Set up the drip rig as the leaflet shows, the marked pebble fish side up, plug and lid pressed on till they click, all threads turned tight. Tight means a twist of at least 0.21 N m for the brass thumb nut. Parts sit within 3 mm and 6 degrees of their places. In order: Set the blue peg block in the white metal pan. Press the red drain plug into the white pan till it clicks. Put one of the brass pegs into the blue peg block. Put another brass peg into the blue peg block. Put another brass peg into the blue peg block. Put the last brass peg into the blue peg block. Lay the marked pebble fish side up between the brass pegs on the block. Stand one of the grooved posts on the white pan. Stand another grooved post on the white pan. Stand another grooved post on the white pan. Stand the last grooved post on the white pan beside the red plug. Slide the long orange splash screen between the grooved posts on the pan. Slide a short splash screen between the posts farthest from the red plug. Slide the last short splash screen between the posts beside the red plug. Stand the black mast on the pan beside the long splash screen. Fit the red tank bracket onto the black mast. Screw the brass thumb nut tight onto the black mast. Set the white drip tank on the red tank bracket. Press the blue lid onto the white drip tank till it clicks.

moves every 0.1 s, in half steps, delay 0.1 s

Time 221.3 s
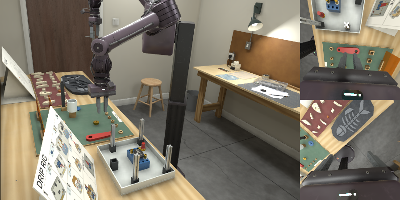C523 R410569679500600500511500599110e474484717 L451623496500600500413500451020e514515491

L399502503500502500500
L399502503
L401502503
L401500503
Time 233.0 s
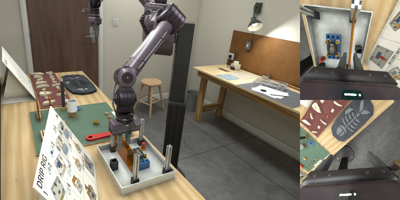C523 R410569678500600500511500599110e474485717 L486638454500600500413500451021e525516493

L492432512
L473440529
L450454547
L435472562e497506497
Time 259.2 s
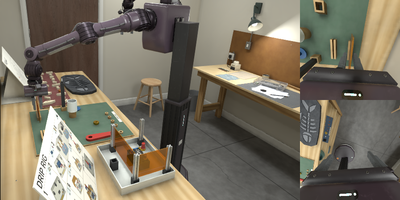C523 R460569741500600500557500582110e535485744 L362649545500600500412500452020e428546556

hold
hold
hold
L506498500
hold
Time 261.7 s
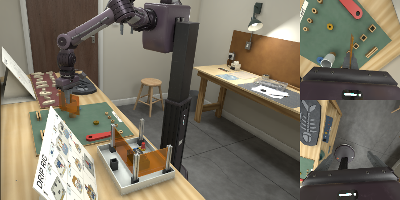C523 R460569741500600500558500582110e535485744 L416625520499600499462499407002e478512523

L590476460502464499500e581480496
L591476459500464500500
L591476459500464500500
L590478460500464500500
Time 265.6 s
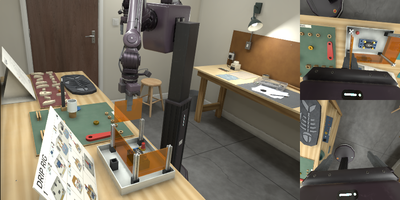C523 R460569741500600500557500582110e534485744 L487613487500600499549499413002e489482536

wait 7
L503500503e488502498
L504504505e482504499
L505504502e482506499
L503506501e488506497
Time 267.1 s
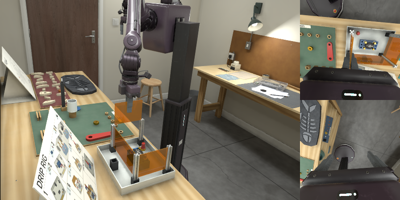C523 R460569741500600500557500582110e534485744 L487616488500600499549499413002e486485535

hold
hold
L503514501
L503532501
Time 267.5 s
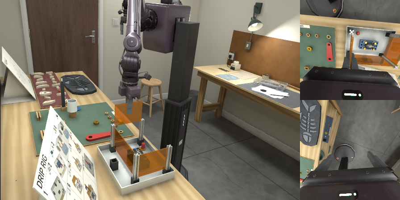C523 R460569741500600500557500582110e534485744 L487617487500600499549499413002e486486534

L501548502
L503556501
L502558499
L502558499
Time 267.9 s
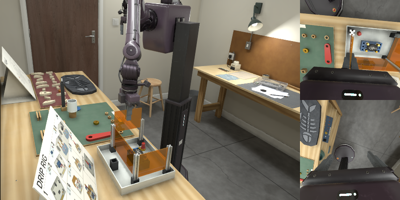C523 R460569741500600500557500582110e534485744 L487629487500600500549500413002e485495528

L503552501e521544478
L503544501e551538483
L504530500500500500500e549530488
L505520502500500500518e532522493
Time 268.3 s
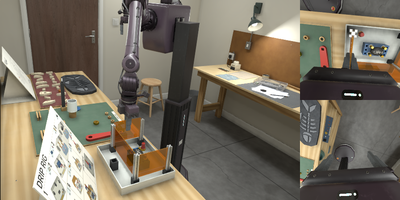C523 R460569741500600500557500582110e534485744 L487640487500600500549500413002e493503525

Le516512496
hold
L500500500
hold
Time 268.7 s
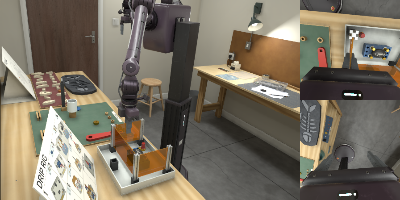C523 R460569741500600500558500582110e534485744 L487642487500600499549499413016e495504524

hold
hold
hold
L503478501
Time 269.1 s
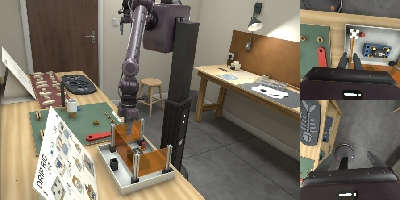C523 R460569741500600500558500582110e534485744 L487642487500600499549499413020e495504524

L501454502
L500436504
L491430510500502500514
L472434527500506500500e464438533
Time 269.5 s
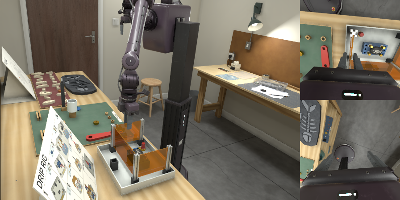C523 R460569741500600500557500582110e534485744 L486631488500600499548499413020e496494529

L451446544500512500500e443442535
L435462558502522499500e452454531
L431472562501530502500e466464527
L432480561501536502500e470472526
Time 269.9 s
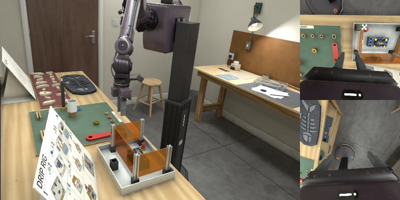C523 R460569741500600500557500582110e534485744 L474621498501600499537499407034e485483536

L434484560500538500500
L434486560500538500500
L432486561501538502500
L431488562503536501500
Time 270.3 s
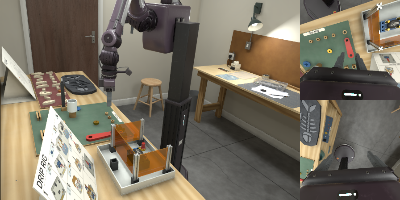C523 R460569741500600500558500582110e534485744 L459617511500600499509499400034e479479541

L432488561502536499500
L432486561500538500500
L432486559501538502500
L432486561501536502500
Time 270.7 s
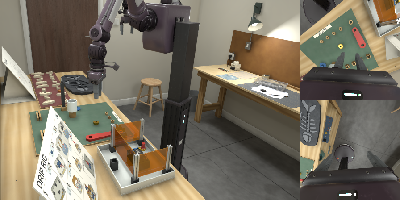C523 R460569741500600500557500582110e534485744 L443614525500600500480500402034e474477544

L432486561500536500500
L432486561500536500500
L432488561500538500500
L432488561501538502500
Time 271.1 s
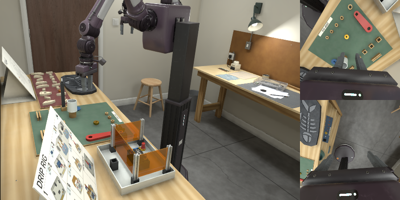C523 R460569741500600500558500582110e534485744 L427612538500600500454500411034e467478546

L432486559501536502500e460508513
L433486558500536500500
L434486560500538500500
L432486561501538502500
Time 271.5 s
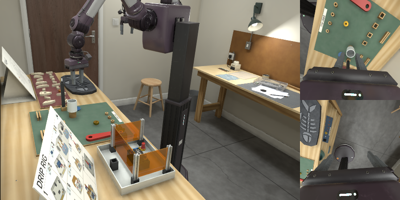C523 R460569741500600500558500582110e535485744 L411609551500600500430500428034e458480548

L431488562501536502500e450516521
L429492564500530500500e442522527
L429500564500524500500e440530527
L439514556500516500500e442536522
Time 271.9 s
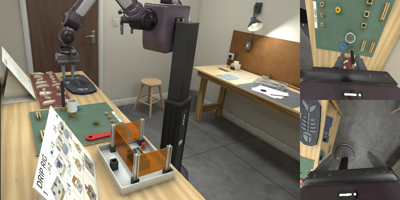C523 R460569741500600500558500582110e535485744 L395608565500600500415500448034e447484553

L454524541e449536519
L477526523e465530510
L495520509e480520504
L503508501e490510502
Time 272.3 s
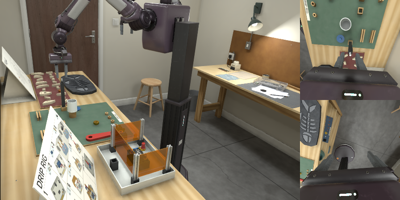C523 R460569741500600500557500582110e535484744 L386613573501600500412500452034e440490556

Le494506502
hold
L503498501
L503502501
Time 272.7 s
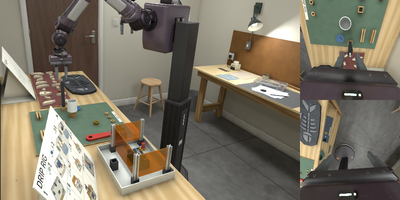C523 R460569741500600500557500582110e535485744 L386614573500600500412500452034e439490555

L502512499
L502524499
L504540500
L504550500
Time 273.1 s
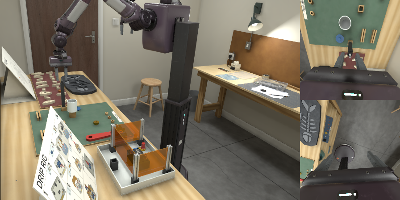C523 R460569741500600500557500582110e535485744 L386618573500600500412500452034e437494555

L504548498
L502538499501500502500e481528506
L504526500
L504516500
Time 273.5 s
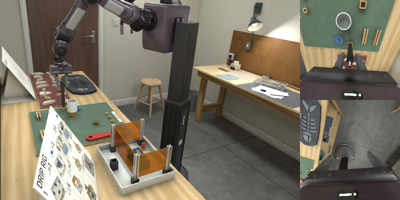C523 R460569741500600500557500582110e535485744 L386629573500600500412500452034e433500555

L503506501
L503500501
hold
L504498500500500500466
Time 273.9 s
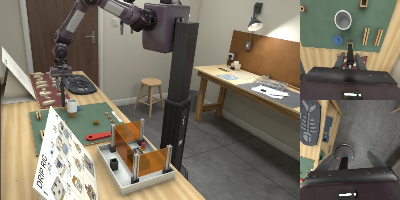C523 R460569741500600500558500582110e535485744 L386630573500600500412500452034e433501555

hold
hold
hold
hold
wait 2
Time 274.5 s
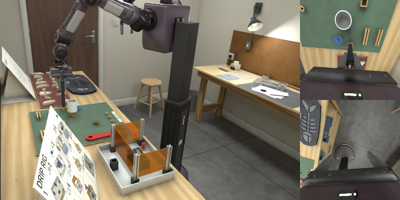C523 R460569741500600500557500582110e535485744 L386630573500600500412500452017e433501555

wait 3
L504478500
L503458503
L503442503
L504434500
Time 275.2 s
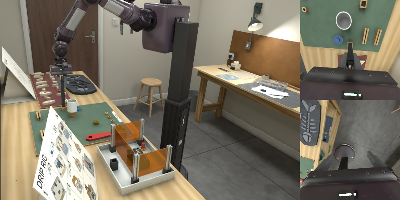C523 R460569741500600500557500582110e535485744 L386625573500600500412500452017e436497555

L504422498e526452506
L508416494e532448508
L519428479e539454501
L534446457e546462491
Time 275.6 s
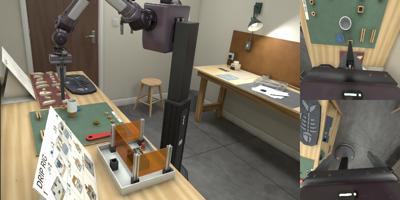C523 R460569741500600500558500582110e535485744 L387608572499600500412500452017e444485555

L551464435502500499500e552466485
L562478420e551470483
L568490413e548476484
L567496411e543480488
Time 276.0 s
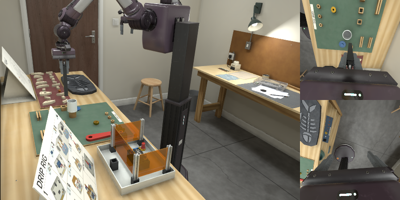C523 R460569741500600500557500582110e535484744 L398602557500600501412501452017e457478551

L568500413e538484493
L568500413
L568502413
L567502411
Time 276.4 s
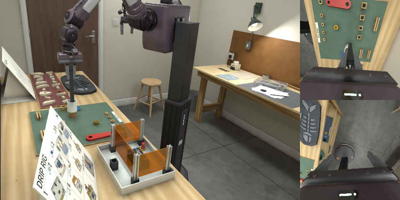C523 R460569741500600500557500582110e535485744 L413602538500600501412500452017e466475549

L569500410
L569500410497498499500
L568502413
L568500413
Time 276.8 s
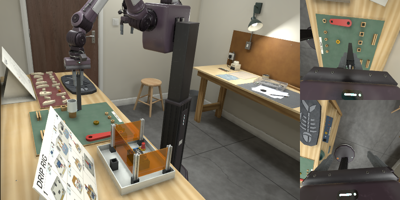C523 R460569741500600500557500582110e535485744 L427603518500600501412500452017e471475547

L567500411e508510488
L567502411e505514485
L568502413e506518478
L568502413e509522475
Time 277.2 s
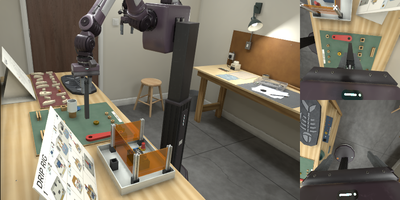C523 R460569741500600500557500582110e534485744 L441604498500600501412501452017e473478543

L568502413e510526472
L568502413e509532470
L567500411e513536469
L568502413e516540467
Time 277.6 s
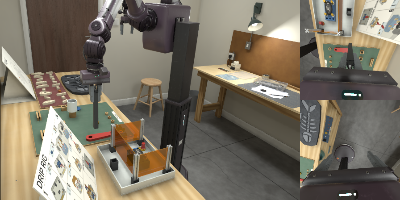C523 R460569741500600500557500582110e534485744 L456605479500600501412501452017e476485536

L568502413e518546464
L566506414e519554464
L563516417e523564462
L558526426e528570462
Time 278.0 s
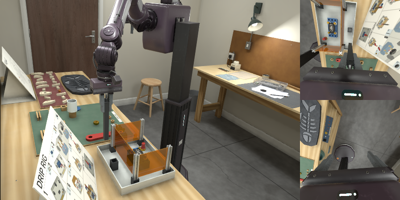C523 R460569741500600500557500582110e534485744 L470606460500600501412501452017e481497528

L542538445e525568468
L525546468e525562477
L512538488e518544486
L504524500
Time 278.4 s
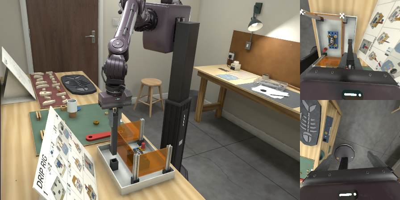C523 R460569741500600500557500582110e534485744 L478615449500600501412500452017e487509523

L503510503
hold
hold
hold
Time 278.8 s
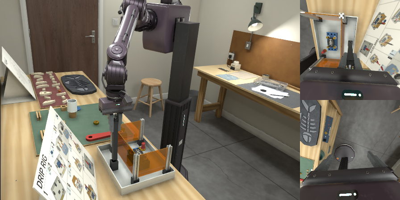C523 R460569741500600500558500582110e534485744 L478618449500600500412500452017e487511522

hold
hold
hold
hold
hold
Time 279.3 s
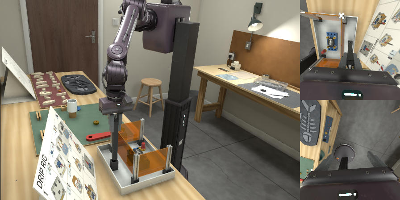C523 R460569741500600500557500582110e534485744 L478618449500600500412500452017e487511522

L503498501
L500500500
L500502500
L501504502
L503506501
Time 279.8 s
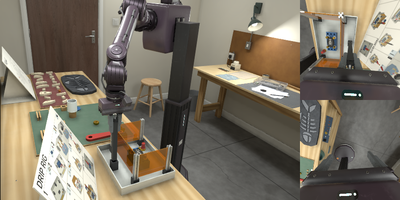C523 R460569741500600500557500582110e534485744 L477618449500600500413500452017e487511522

L503508501
L503508501
L503510501
L503508501
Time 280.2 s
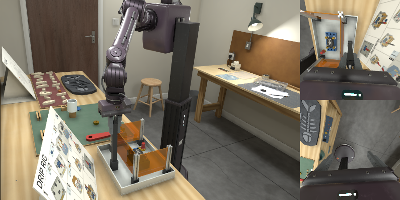C523 R460569741500600500557500582110e534485744 L477621449500600500413500452017e487513522

L503502501501500502500
hold
hold
hold
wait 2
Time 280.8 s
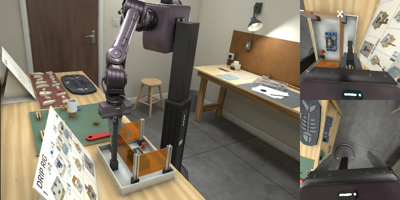C523 R460569741500600500557500582110e534485744 L477621449500600500413500451017e488514521

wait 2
L501510502
L501522502
L500530500
L502530499
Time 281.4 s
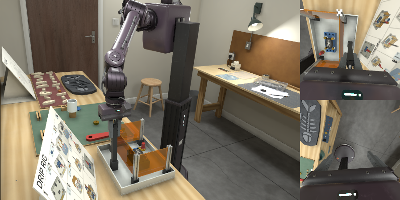C523 R460569741500600500557500582110e534485744 L477626449501600500413501451017e489519521

L503524501
L503516501499500503517
hold
hold
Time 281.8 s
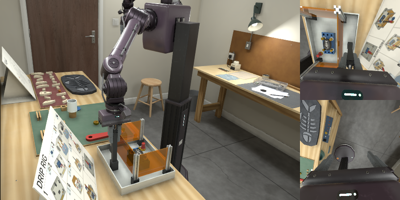C523 R460569741500600500557500582110e534485744 L477630449500600500413500451017e490524520

hold
hold
hold
hold
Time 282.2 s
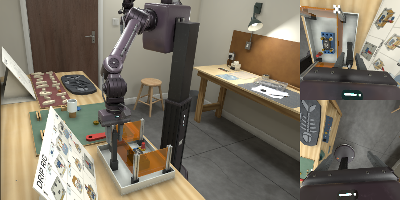C523 R460569741500600500558500582110e534485744 L477630449500600500413500452034e490524520

hold
hold
hold
hold
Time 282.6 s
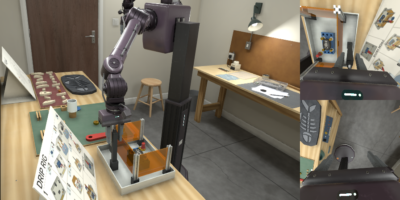C523 R460569741500600500557500582110e534485744 L477630449500600500413500451034e490524520

hold
hold
hold
hold
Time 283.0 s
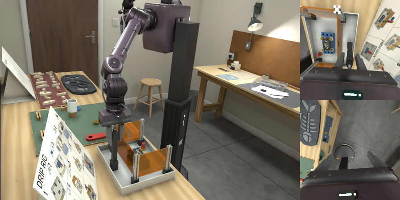C523 R460569741500600500557500582110e534485744 L477630449500600500413500451034e490524520

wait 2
L499484513500502500500e512488502
L494470526500506500521e517464504
L490470539500518500500e518452506
L490480548500530500500
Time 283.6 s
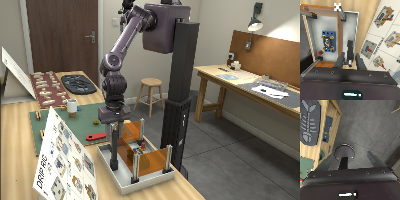C523 R460569741500600500557500582110e534485744 L476626453500600500411500455034e494517521

L488488549501534502500
L486492545501536502500
L487496542502538499500
L489496541502538499500
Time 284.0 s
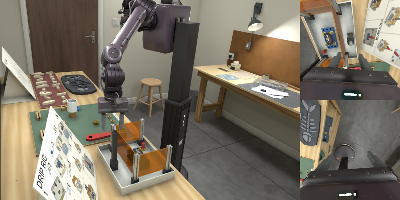C523 R460569741500600500558500582110e534485744 L473623463500600500402500480055e496508523

L487496542500536500500
L489496541500536500500
L490496543501536502500
L490496543501536502500
